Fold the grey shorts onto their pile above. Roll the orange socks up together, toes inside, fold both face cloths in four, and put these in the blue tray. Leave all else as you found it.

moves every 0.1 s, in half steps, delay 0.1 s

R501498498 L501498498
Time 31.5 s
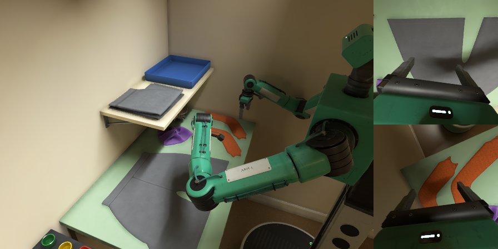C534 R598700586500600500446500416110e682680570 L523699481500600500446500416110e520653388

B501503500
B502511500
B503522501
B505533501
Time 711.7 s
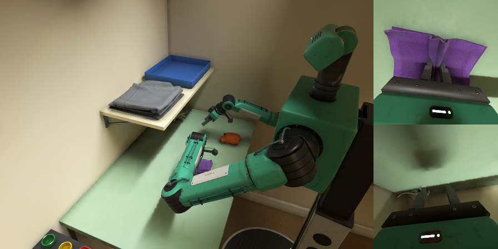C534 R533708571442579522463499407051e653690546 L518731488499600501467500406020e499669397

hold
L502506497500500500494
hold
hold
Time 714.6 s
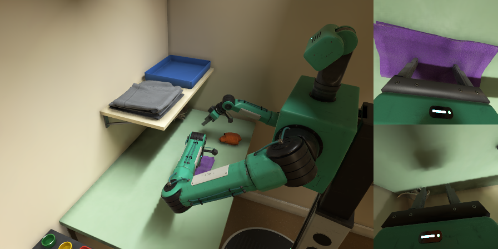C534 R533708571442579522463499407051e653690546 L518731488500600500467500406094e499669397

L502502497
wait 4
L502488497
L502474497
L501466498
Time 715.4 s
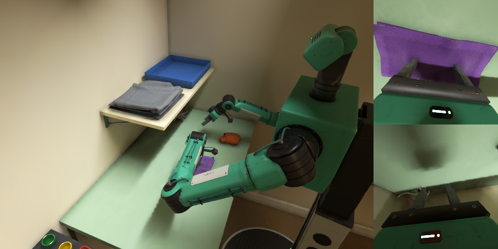C534 R533708571442579522463499407051e653690546 L518730487500600500467500406094e499669397

L501468498e489484503
L500478496
hold
L501498498
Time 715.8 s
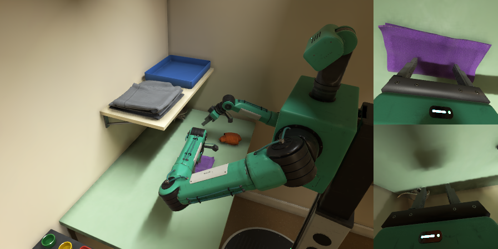C534 R533708571442579522463499407051e653690546 L518724487500600500467500406094e497666397

hold
hold
hold
L499494490502500501494
L496488479
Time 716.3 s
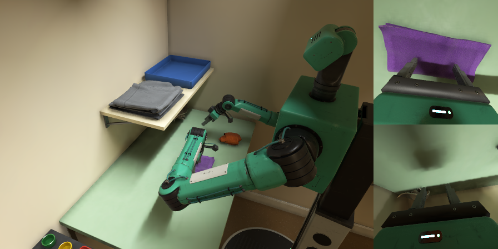C534 R533708571442579522463499407051e653690546 L518724487500600500467500406094e497666397

L493484468503500502500
L491480460503500502494
L489482455503500502500
L488486454503502502494
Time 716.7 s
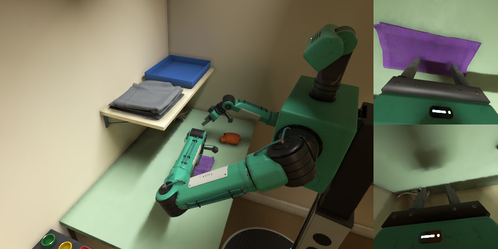C534 R533708571442579522463499407051e653690546 L516721481498600502467502406082e495665390

L488492454506502501500
L488494454506500501494
L487498451506500501500
L488502454504500500494e496488447
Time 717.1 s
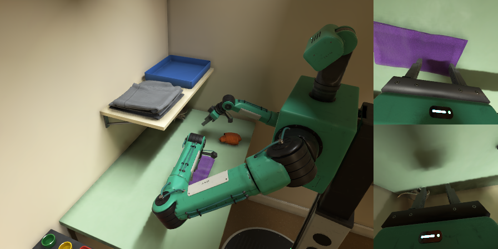C534 R533708571442579522463499407051e653690546 L513719471497600506467505406070e493664379

L487510455504500500500
L488514461505500499496
L493514468
L496510479503500499500
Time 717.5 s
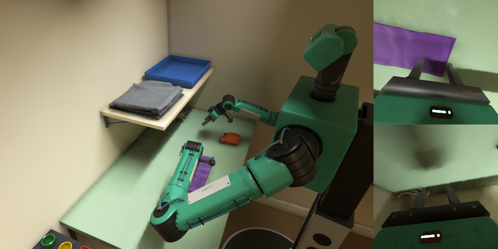C534 R533708571442579522463499407051e653690546 L510722462498599510467509406060e493662367

L497506489
hold
hold
hold
hold
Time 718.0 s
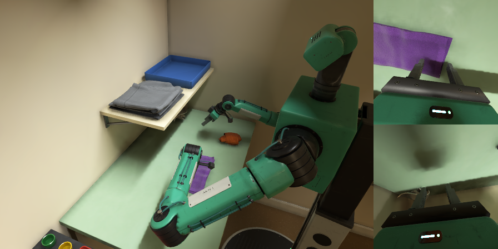C534 R533708571442579522463499407051e653690546 L510723460498599511467509406060e494662363

hold
L502498501
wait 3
L501506498500500500504
L501514498499500497500
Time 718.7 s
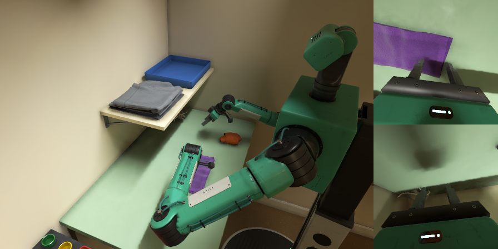C534 R533708571442579522463499407051e653690546 L510723461498599511467509406060e494662364

L500522500499502497500
L500524500499502497500
L500528500499502495500
L500528500499502495500
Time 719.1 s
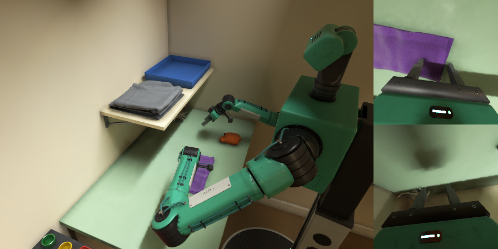C534 R533708571442579522463499407051e653690546 L510728461500600510466509407064e495664364

L500522500
L500514500499502497500
hold
L501504498500500500500
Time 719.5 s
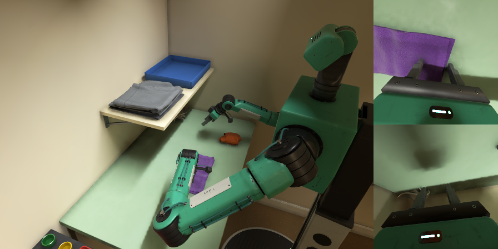C534 R533708571442579522463500407051e653690546 L509732461503600509465509407064e496665365

hold
hold
L501504498502500501495
hold
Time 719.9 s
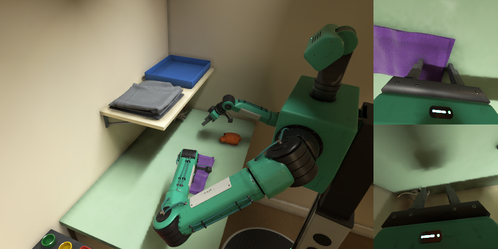C534 R533708571442579522463499407051e653690546 L509732461503600509465509407064e496665365

L501504498500500500495
hold
L501504498500500500495
hold
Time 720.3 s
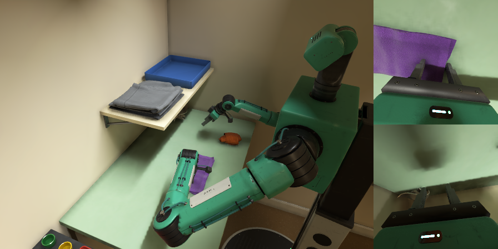C534 R533708571442579522463499407051e653690546 L509732461503600509465509407050e496665365

L501504498500500500495
hold
L499502497500500500495
hold
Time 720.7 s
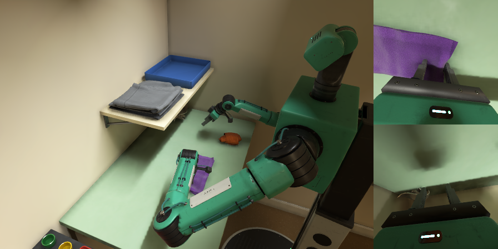C534 R533708571442579522463499407051e653690546 L509732462503599510465510407040e496665365

L500504496499500502495
hold
L500504496497500501495
hold
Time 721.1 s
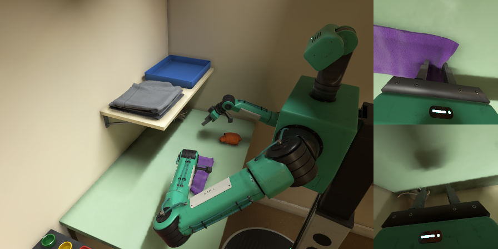C534 R533708571442579522463499407051e653690546 L509732462503599510465510407031e496665365

L500504496498500499495
hold
L500504496499500502495
hold
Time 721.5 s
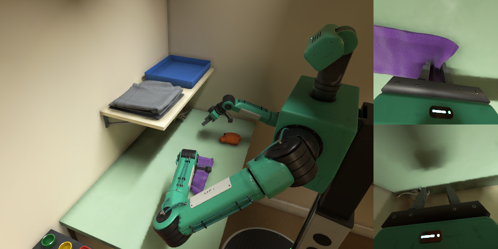C534 R533708571442579522463499407051e653690546 L509732462503599510465510407023e496665365

L501506494497500501495
hold
L500506496498500499495
hold
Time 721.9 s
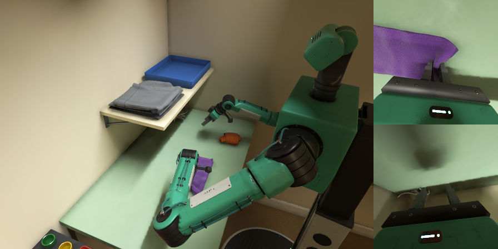C534 R533708571442579522463499407051e653690546 L509732462503599510465510407015e496665365

L499506495499500502495
hold
L501506494497500501497
hold
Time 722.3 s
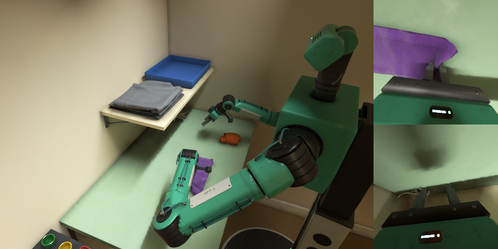C534 R533708571442579522463499407051e653690546 L509732462503599510465510407012e496665365

L500506496497500501497
hold
L500506496500500500497
hold
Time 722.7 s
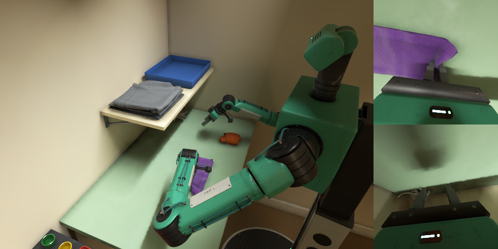C534 R533708571442579522463499407051e653690546 L509732462503600509465510407010e496665365

L499506495500500500497
L499506495500500500500
L500506496502500501500
L500506496502500501500
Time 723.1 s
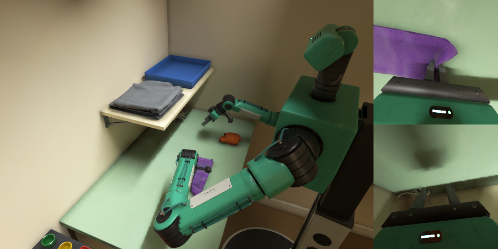C534 R533708571442579522463499407051e653690546 L509732462504599511465511407009e496665364

L500506496503500499500
hold
L500506496503500499500
L500506496503500499500
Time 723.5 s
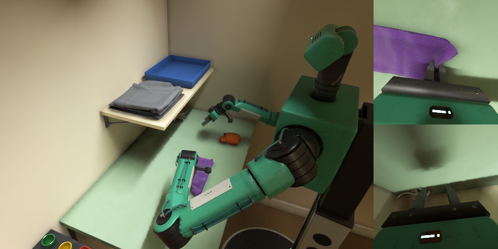C534 R533708571442579522463499407051e653690546 L509732462504599513465514407009e496665363

L500506496503500499500
L500506496503500499500
L500506496504500498500
L500506496504500498500e500496493
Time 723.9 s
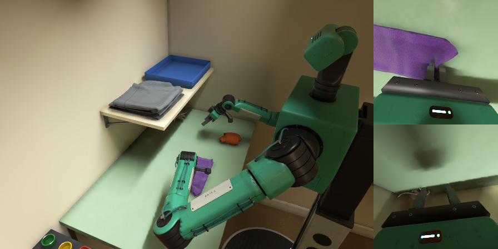C534 R533708571442579522463499407051e653690546 L509732462505599516465517408009e496665361

L500506496505500499500
L500506496505500499500
L500506496505500499500
L500506496505500499500
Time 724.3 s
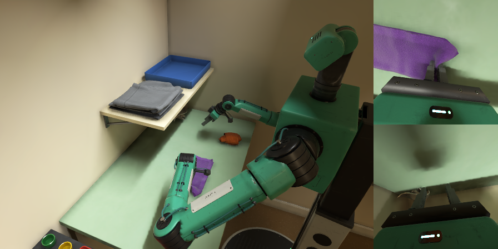C534 R533708571442579522463499407051e653690546 L509732462507598520466521409009e496665359

L500506496505500499500
L500506496505500499500
hold
hold
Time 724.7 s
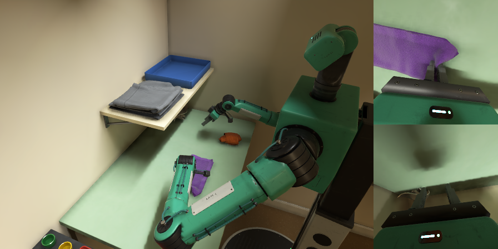C534 R533708571442579522463499407051e653690546 L509732461508597525466526410009e497665356

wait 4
L501500498500500500497
L503492499
L504482500502500501497
L503472502503500502500
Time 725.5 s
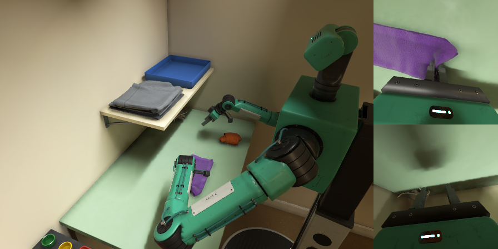C534 R533708571442579522463499407051e653690546 L509731461509597525466526410008e497665356

L502468504505500503500
L502466504
L502466504503498502500
L502466504504498500500
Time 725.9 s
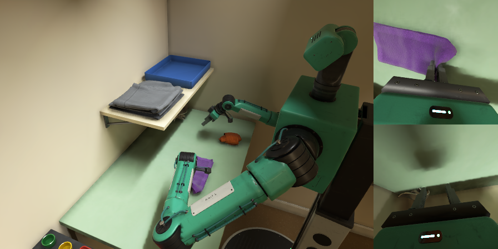C534 R533708571442579522463500407051e653690546 L510725462507596527466528410007e496663355

L503468502506500501500
L503470502
L503476502503500502500
L503484502
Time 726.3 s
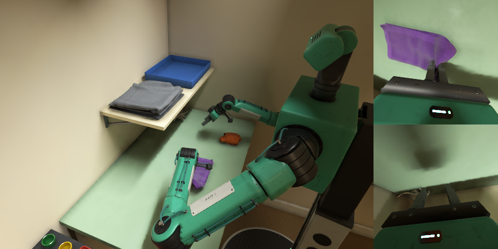C534 R533708571442579522463500407051e653690546 L510719463506595530466530411007e496661354

L502490501
hold
hold
hold
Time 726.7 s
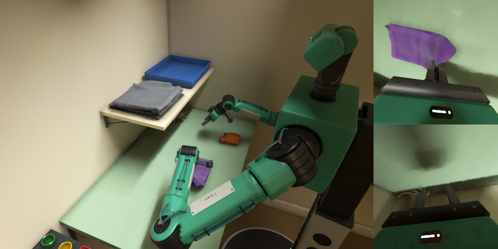C534 R533708571442579522463500407051e653690546 L510716463505595531466531411007e495661354

L499498486503500499500
L494498471504500500500
L489498455504498500500e504478449
L486498444506498501500
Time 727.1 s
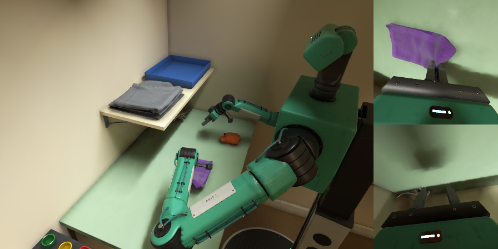C534 R533708571442579522463499407051e653690546 L509716460505595532466532411007e496660351

L485496438506498501500
L486496436506500501500
L485498438506500501500
L485498438506498501500
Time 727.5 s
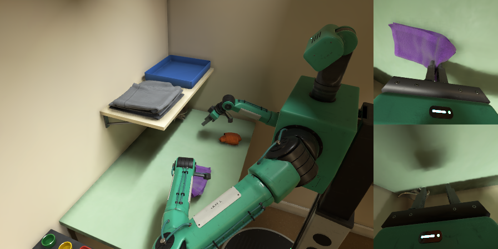C534 R533708571442579522463499407051e653690546 L506716447504593536467535413007e499654337

L483496437
L485496438503500502500
L485498438
L485498438501498498500
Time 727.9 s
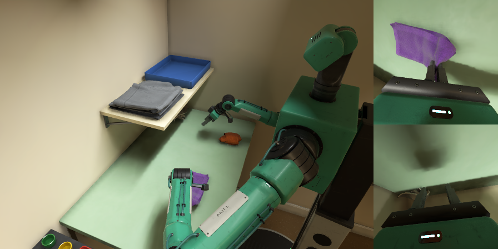C534 R533708571442579522463500407051e653690546 L502715434503592539467537413007e504646323

L486496436
L486496436500498500500
L485498438
L485498438
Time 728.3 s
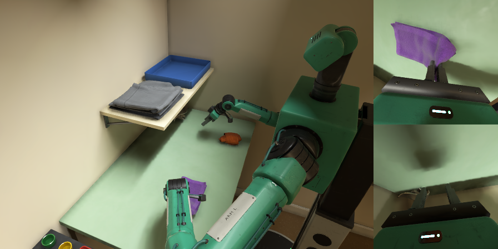C534 R533708571442579522463500407051e653690546 L498715420503592539468537413007e509637312

L485496438
L485496438500498500500
L486498436
L486498436
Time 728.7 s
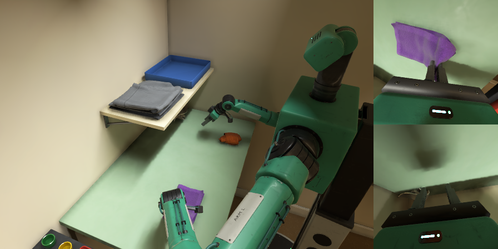C534 R533708571443579522463500407051e653690546 L495715407502592538469537413007e514628304

L485496438502498501500
L485496438
L485498438
L486498441
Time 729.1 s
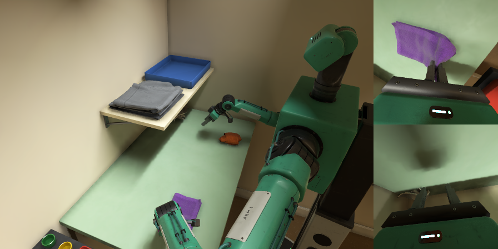C534 R533708571443579522463500407051e653690546 L491715393502592539469538412007e520618298

L490496453500498500500
L495496469
L499498486
hold
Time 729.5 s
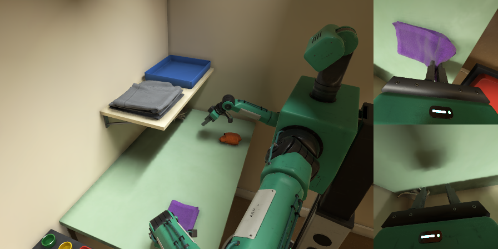C534 R533708571443579522463500407051e653690546 L489714385501592539470537412007e524611295

hold
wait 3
L503498502
hold
hold
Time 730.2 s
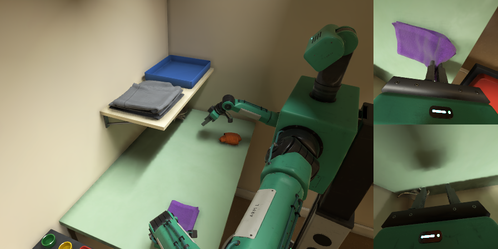C534 R533708571443579522463500407051e653690546 L489714385501592539470537412007e524611295

hold
L504492505497500501500
L506484510495500501500
L507476516491500504500
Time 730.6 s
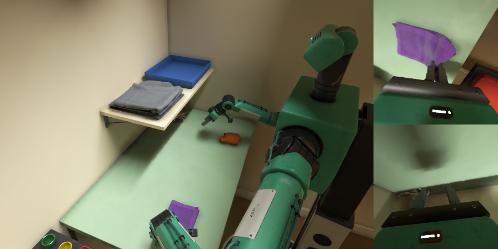C534 R533708571443579522463500407051e653690546 L489714385501593537470536412007e524611295

L508472518486500504500
L509472521484500504500
L509474524484500504500
L510478527483500506500
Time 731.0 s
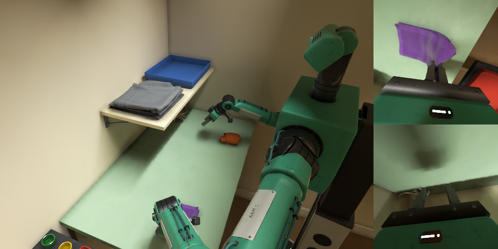C534 R533708571443579522463500407051e653690546 L490708389498596528469526409007e523613296

L512484528482500508500
L513490530480500507500
L513494530479500509500
L511498529479500509500e460550542
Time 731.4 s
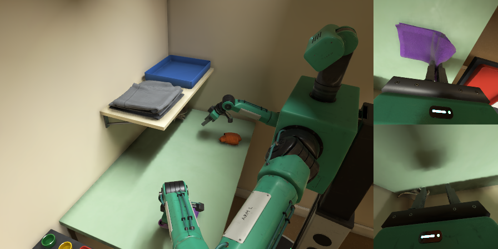C534 R533708571443579522463500407051e653690546 L492706395494599514468512406007e517621301

L513498530481500510500e459546548
L512498532481500510500
L512500532481500510500
L512500532479500509500
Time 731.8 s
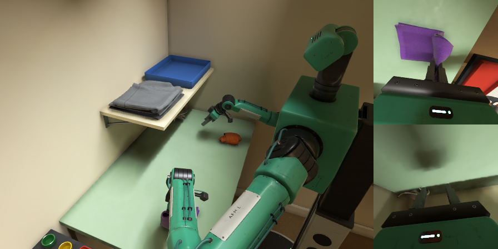C534 R533708571443579522463500407051e653690546 L494706402487599500468496405007e509631310

L513498530478500510500
L511500529478500510500
L511504529479500509500
L511510529480500507500
